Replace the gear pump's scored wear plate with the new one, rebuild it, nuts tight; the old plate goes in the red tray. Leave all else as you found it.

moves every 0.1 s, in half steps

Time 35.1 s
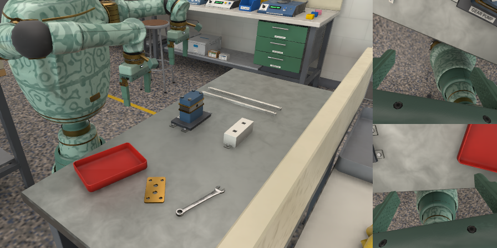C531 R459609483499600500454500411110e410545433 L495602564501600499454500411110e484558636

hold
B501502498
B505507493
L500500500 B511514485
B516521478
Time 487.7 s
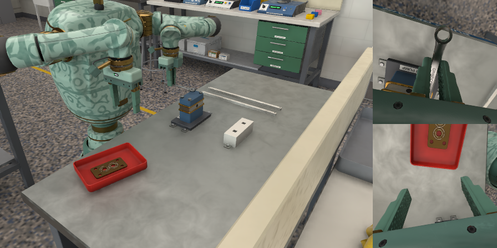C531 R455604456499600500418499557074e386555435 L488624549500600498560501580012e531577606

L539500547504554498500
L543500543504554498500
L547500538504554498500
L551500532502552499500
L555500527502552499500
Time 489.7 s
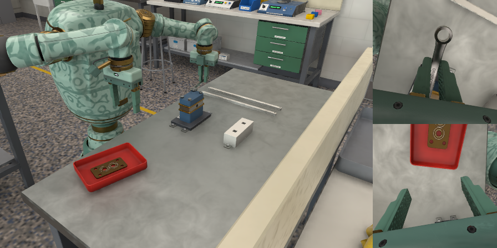C531 R455604456499600500418499557074e386555435 L521624558501600500590499457012e527591628

L492500511501490497500
L495498516
L499496519
L500484513
L498470505498496501500
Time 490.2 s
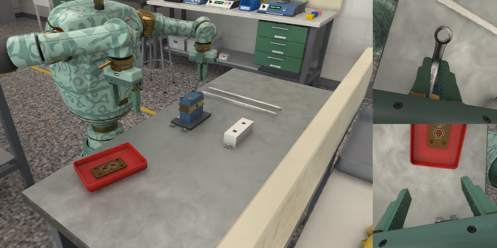C531 R455604456499600500418499557074e386555435 L520622562501600500592499461012e526589631

L480466501500480500500
L461470503500462500500
L441480504500448500500
L426492505499440503500
L425500503499442503500
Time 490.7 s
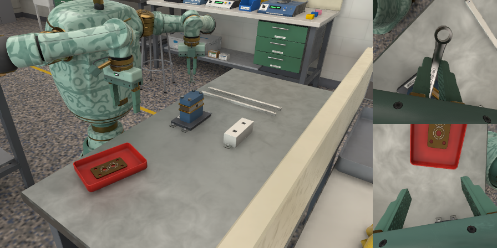C531 R455604456499600500418499557074e386555435 L507617563501600500600499502012e528580630

L434504503500450500500
L454512504500460500500
L474522502499470503500
L488526502499482503500
L496524500
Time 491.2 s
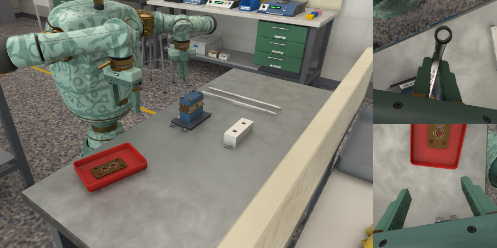C531 R455604456499600500418499557074e386555435 L498622563500600500595500530012e529580628

L498514501
hold
L500500500
hold
hold
L504500498
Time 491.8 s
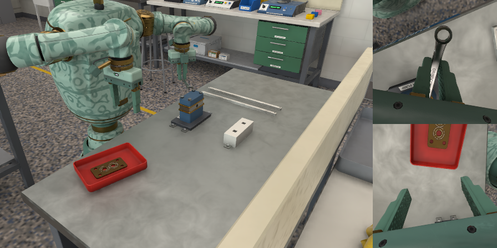C531 R455604456499600500418499557074e386555435 L498624563500600500595500530012e529581628

L506500495
L503500494
L499500494
L493498495499496498500
L486498491499488498500
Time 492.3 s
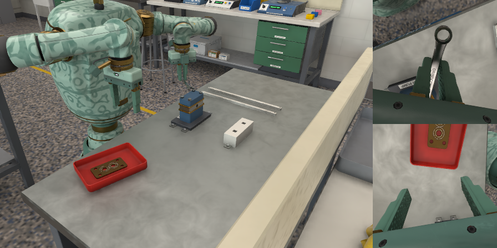C531 R455604456499600500418499557074e386555435 L498624562501600500595499532012e529581626

L475498486500476500500
L467498481498466501500
L467500477498464501500
L474500477498468501500
L491498482498480501500
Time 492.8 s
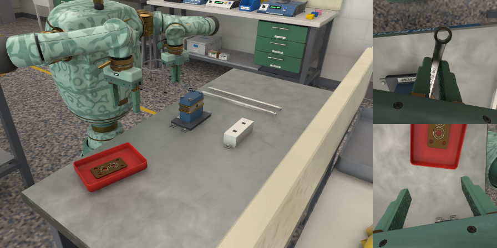C531 R455604456499600500418499557074e386555435 L491624557501600500581500558012e531579617

L505498488
hold
hold
hold
hold
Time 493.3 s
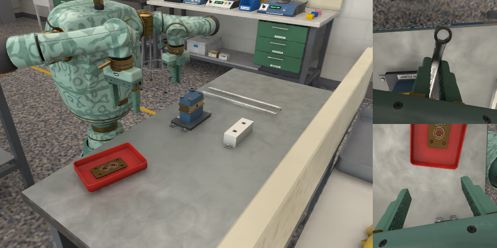C531 R455604456499600500418499557074e386555435 L492624556500600499581500559012e531579616

L501500497500498500500
L508500498500500500500
L527500513500520500500e494516528
L548500527499542498500
L558500528501550497500
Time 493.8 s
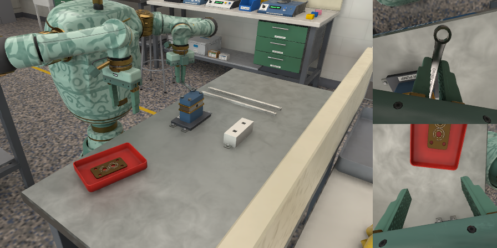C531 R454604455499600501418499557074e386555435 L497624558499600498591502542012e530582622

L563500525502552495500
L564500518502548495500
L561500513501542493500
L545500508503526492500
L530500505
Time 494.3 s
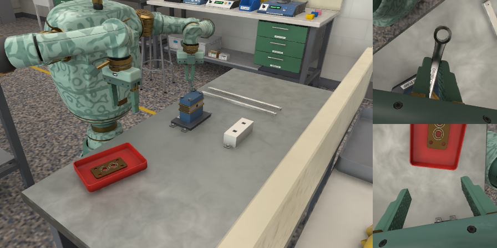C531 R454604456499600500418499557074e386555435 L506624560498600499600502509012e528585629

hold
hold
L527500504501506493500
L531500504501510493500
hold
hold
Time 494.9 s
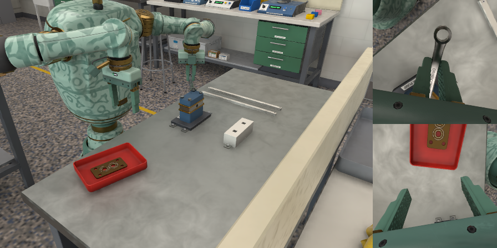C531 R454604456499600500418499557074e386555435 L507624561498600499600502505012e528585630

hold
L529500503501506493500
L533500503499510494500
L533500503500508491500
hold
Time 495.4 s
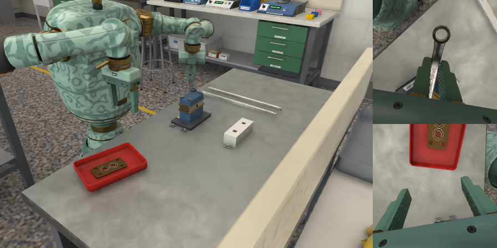C531 R454604456500600500418499557074e386555435 L507624561497600499600503501013e527586630

hold
L520502503500496491500
L508502503500490491500
L497502504501488493500
L489502506502490495500
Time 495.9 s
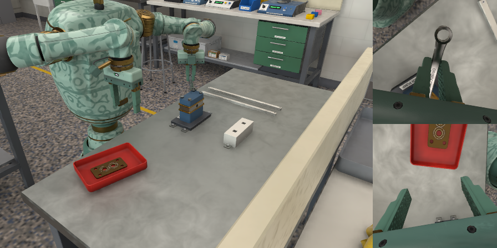C531 R455604456499600500418499557074e387555435 L507625561500600499600500508012e528585629

L485500515501492497500
L487496518
L491484514500498500500
L497472504500490500500
L507466487500452500500
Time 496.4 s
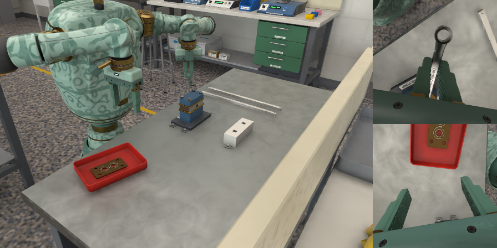C531 R455604456499600500418499557074e387555435 L505621563501600499598499518012e528582631

L514468475500412500500
L522480464500394500500
L528492458498390501500
L529498456498390501500
L528498454499390498500
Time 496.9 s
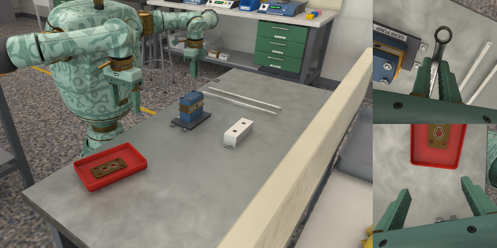C531 R455604456499600500418499557074e386555435 L512617553500600500539500592012e530573623

L528498454499390498500
L528498454497390499500
L529498456497390499500
L529498456500388500500
L528498454500388500500
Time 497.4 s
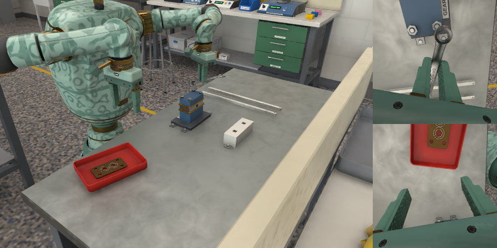C531 R455604456499600500418499557074e386555435 L520617540500600499439501580012e531565613

L528498454499390498500
L529498456499390498500
L529498456497390499500
L529498456497390499500
L529498456500390500500
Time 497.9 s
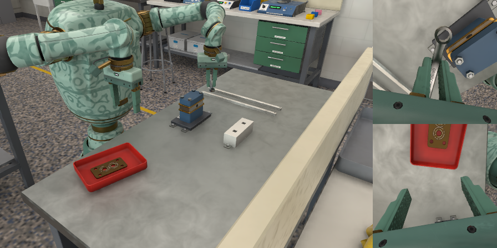C531 R455604456499600500418499557074e386555435 L528617528501600499401501488012e529558602

L529498456500390500500
L529498456499390498500
L529498456499390498500
L527500456497390499500
L522510464497396499500
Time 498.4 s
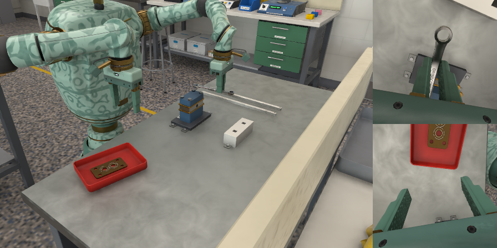C531 R455604456499600500418499557074e386555435 L536617515501600499459500409012e525551588

L516522474499408498500
L507528487500442500500
L501526497
L499514503
L499504503
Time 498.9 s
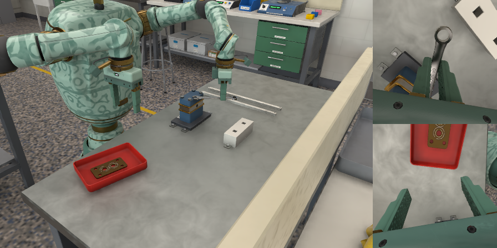C531 R455604456499600500418499557074e386555435 L537623513502600499493499400012e524552583

L498498501500500500500
hold
hold
L495500498
L491500496
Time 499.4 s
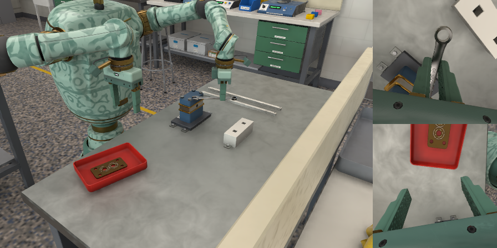C531 R455604456499600500418499557074e386555435 L537623513502600499493499400012e524552583

L490500498
L493498504500498500500
L496498509498494501500
L495498516498488501500
L495500530500476500500
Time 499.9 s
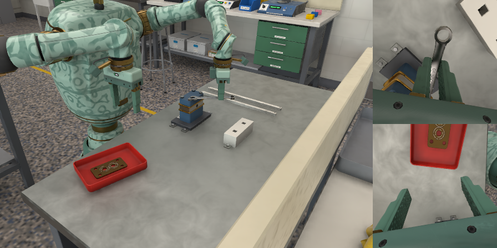C531 R455604456499600500418499557074e386555435 L535623515502600498501498400012e524551584

L491500539501466502500
L489498540501466502500
L488498533503470501500
L488498515503482501500
L488498499
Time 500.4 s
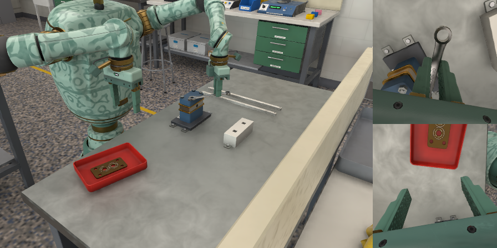C531 R455604456499600500418499557074e386555435 L533624522501600499527499404012e525547591

L493498495
hold
hold
hold
L496498500499498498500
L494500497499500498500
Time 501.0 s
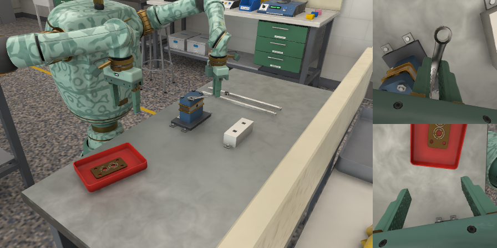C531 R455604456499600500418499557074e386555435 L532624521502600499527499404012e524547590

L499500473500522500500
L505500450500548500500
L504500439498560501500
L497498438497560499500
L489498440497558499500
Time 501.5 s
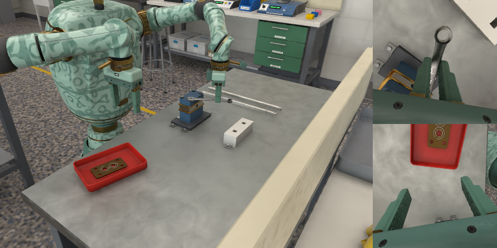C531 R455604456499600500418499557074e386555435 L532624508501600499479500402012e523553580

L483498441499558498500
L476500442500558500500
L469500446498558501500
L462498450496558500500
L457498453496558500500
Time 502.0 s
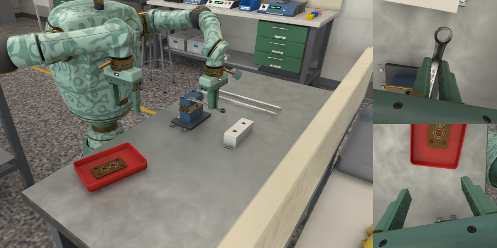C531 R455604456499600500418499557074e387555435 L525624494502600500430501429012e518560567

L451498458498558501500
L446498463498556501500
L441498470498556501500e482504475
L437498475497556504500
L433498481497556504500
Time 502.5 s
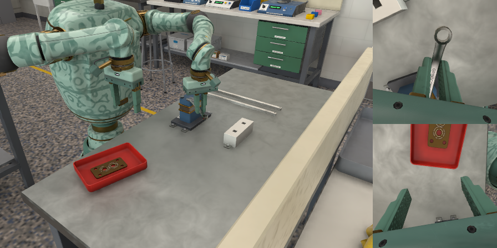C531 R455604456499600500418499557074e387555435 L513624487502600499403502475012e513563560

L433498488499556503500
L432498495499556503500
L428498502500556504500
L429498508500554504500
L431498516501552506500
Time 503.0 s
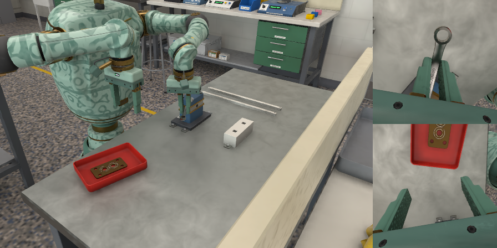C531 R455604456499600500418499557074e386555435 L499624486503600498403504525012e512565558

L434498521501552506500
L435498527503550505500
L438498533503550505500
L443500537503548505500
L451500540503542505500
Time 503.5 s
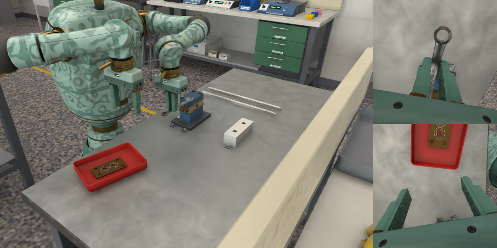C531 R455604455499600501418499557074e386555435 L489624492503600497424504565012e514567560

L455500539505538504500
L467500531505524504500
hold
hold
hold
L479498520505504504500
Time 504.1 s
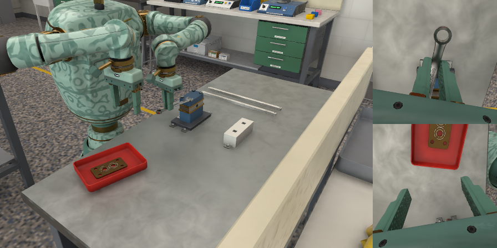C531 R455604455499600501418499557074e386555435 L486624494503600497434504575012e516568562

L476498524505508504500
L478498523
hold
hold
L478498523505506504500
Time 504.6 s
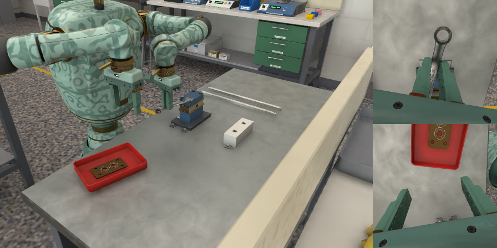C531 R455604455499600501418499557074e386555435 L485624495503600497437504577012e516568562

L477498526505508504500
L479498525505506504500
hold
hold
hold
L481500524505504504500
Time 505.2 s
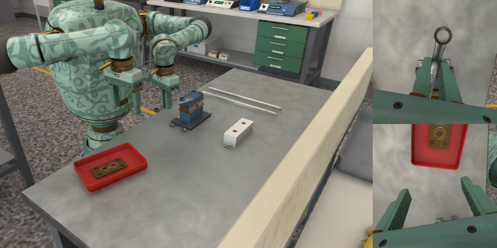C531 R455604455499600501418499557074e386555435 L484624496503600496440505580012e516568563

L478500527506508503500
L478500527507508505500
hold
hold
L486500516505498506500
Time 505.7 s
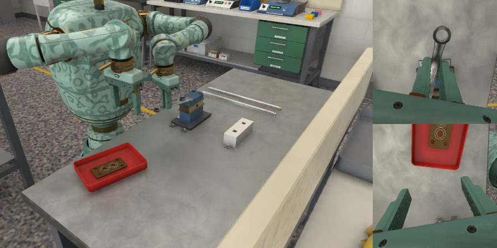C531 R455604455499600501418499557074e386555435 L484624496503600496442505581013e517568563

L492500506505492506500
L499500498505488504500
L502500490504488503500
L497500481503490501500
L490498481
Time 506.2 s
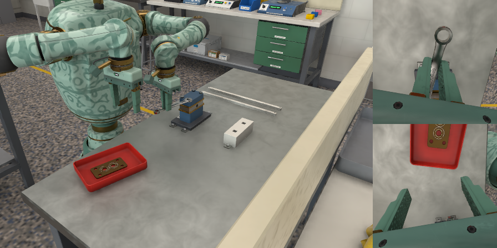C531 R455604456499600500418499557074e386555436 L484624493500600500436501577012e514568560

L492484489
L500470500497498499500
L522464511497494499500
L545468521500490500500
L569480532503488501500
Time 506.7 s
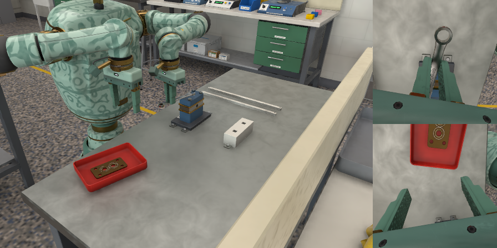C531 R455604456499600500418499557074e386555435 L490617495501600499432501573012e515564562

L584492539500486500500
L592500542500486500500
L592500542500484500500
L591498540502484499500
L591498540501486497500
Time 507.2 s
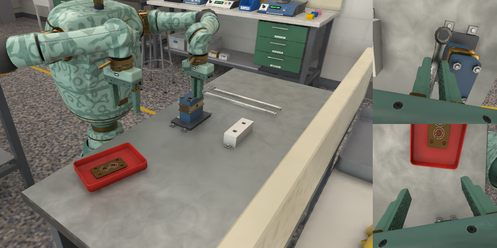C531 R455604456499600500418499557074e386555435 L514617506500600499422501563012e524565577

L592498542499486498500
L590498543500484500500
L590498543500484500500
L591500540502486499500
L591500540502486499500
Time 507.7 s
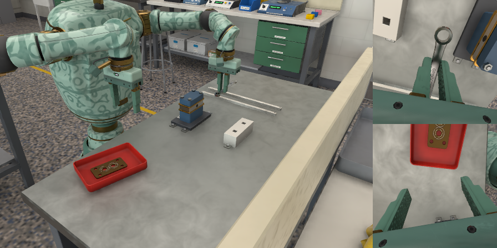C531 R455604456499600500418499557074e386555435 L540617517500600499414501552012e529566589

L591498540499484498500
L589498541499484498500
L589498541499486498500
L589498539501486497500
L583498538502486499500
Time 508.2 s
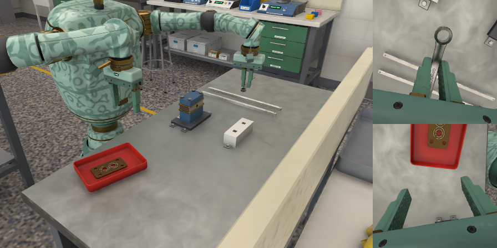C531 R455604456499600500418499557074e386555435 L564617528501600499408501539012e530568593

L565498529500490500500
L544498520499492498500
L522498511
hold
hold
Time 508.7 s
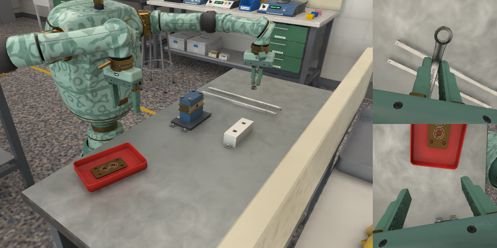C531 R455604456499600500418499557074e386555435 L572617532501600498406501535012e529569591

hold
B500500499
B502496493
B505490481
B509483467
B513476454
